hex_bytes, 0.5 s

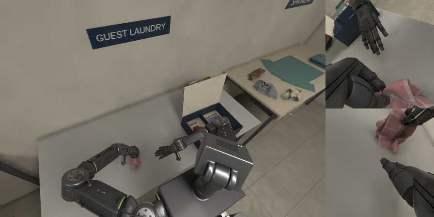R 83 1067 424, 14 99 -2, -98 14 12, 25, tips 47 87 63, 23 121 81, 3 129 86, -14 119 85, -33 103 71. L -145 1013 395, -8 100 -4, -88 -8 -46, 0, tips 13 -30 104, 18 -44 106, 4 -41 106, -10 -39 103, -23 -39 92. Base. Camera 1116, 4 77 64, 100 -5 0

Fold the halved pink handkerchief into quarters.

800800800800800800B108008008008008008008008008008008008008008008007FA79E864800800800FFF800800800800800800800800800800800800800800800800800800
